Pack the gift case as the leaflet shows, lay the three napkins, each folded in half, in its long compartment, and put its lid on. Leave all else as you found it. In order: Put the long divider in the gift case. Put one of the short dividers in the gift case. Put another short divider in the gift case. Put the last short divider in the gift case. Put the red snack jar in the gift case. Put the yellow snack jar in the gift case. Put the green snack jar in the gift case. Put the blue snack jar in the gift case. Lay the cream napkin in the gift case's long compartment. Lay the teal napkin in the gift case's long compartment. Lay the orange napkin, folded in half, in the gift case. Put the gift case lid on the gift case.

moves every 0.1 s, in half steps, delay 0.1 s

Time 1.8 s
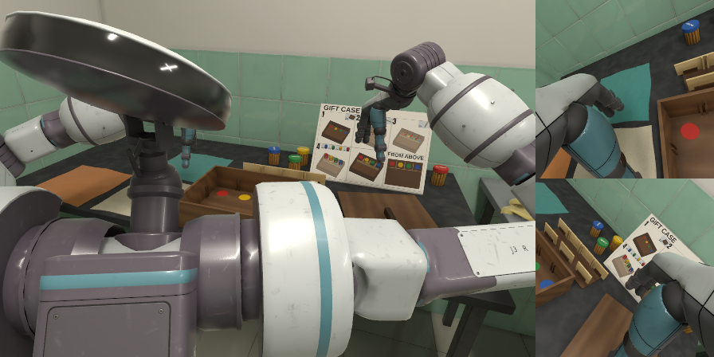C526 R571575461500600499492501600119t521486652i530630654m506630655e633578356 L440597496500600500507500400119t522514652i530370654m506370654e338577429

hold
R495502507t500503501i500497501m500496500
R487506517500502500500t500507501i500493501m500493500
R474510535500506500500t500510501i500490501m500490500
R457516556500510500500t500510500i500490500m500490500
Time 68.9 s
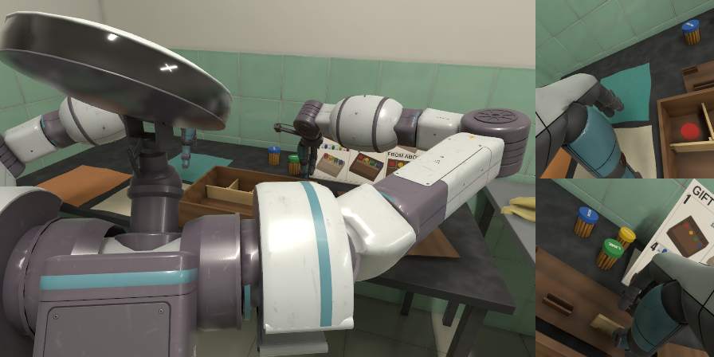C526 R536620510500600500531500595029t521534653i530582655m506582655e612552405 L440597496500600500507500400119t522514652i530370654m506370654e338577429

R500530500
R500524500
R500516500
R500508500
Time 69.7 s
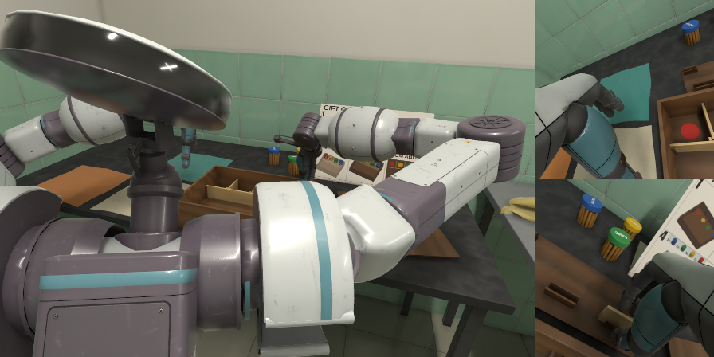C526 R537628510500600500531500595029t521534653i530582655m506582655e612555406 L440597496500600500507500400119t522514652i530370654m506370654e338576429

Ri500495500m500495500
Rt500504500i500495500m500495500
Rt500504500i500495500m500495500
Rt500504500i500495500m500495500
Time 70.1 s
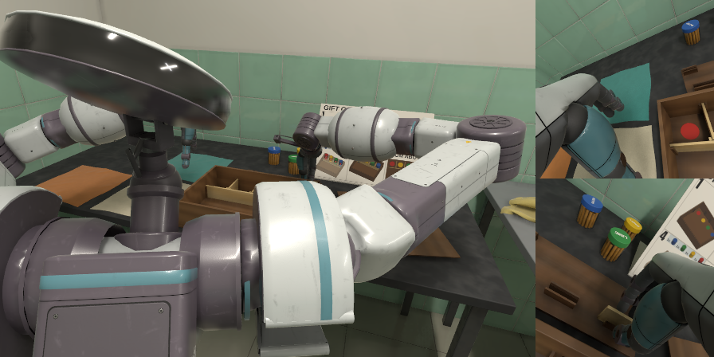C526 R537627510500600500531500595018t521539653i530577655m506577655e612555406 L440597496500600500507500400119t522514652i530370654m506370654e338576429

Rt500504500i500495500m500495500
Rt500504500i500495500m500495500
Rt500504500i500495500m500495500
Rt500504500i500495500m500494500
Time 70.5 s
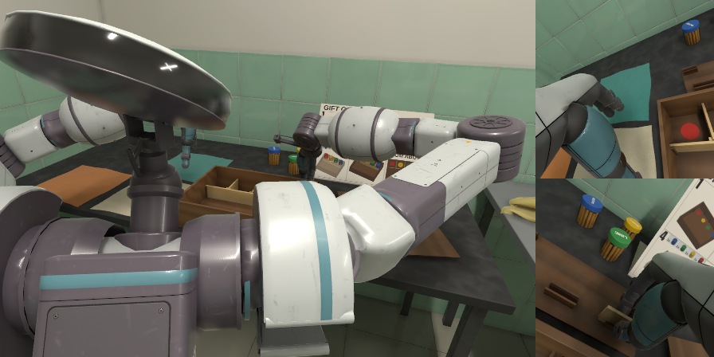C526 R537627510500600500531500595006t522544653i530570655m506570655e612555406 L440597496500600500507500400119t522514652i530370654m506370654e338576429

Rt500504500i500494500
Rt500504499i499497499m500499499
Rt502518493i499489495m500495496
Rt504531486i499482490m501490494
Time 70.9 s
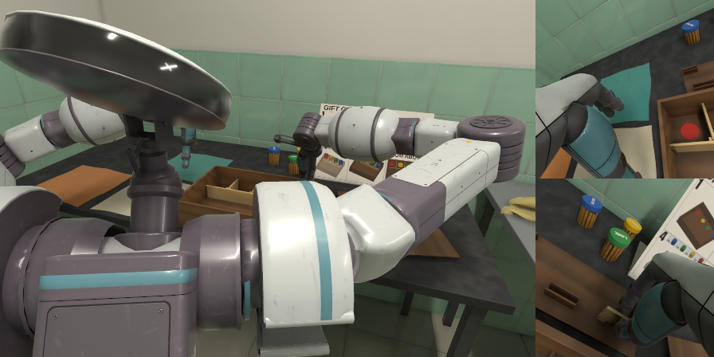C526 R537627510500600500531500595002t521545653i530567655m506568655e612555406 L440597496500600500507500400119t522514652i530370654m506370654e338576429

Rt505535484i499478489m501488494
Rt504533485m501488494
Ri498477490m500487494
hold
Ri498477489
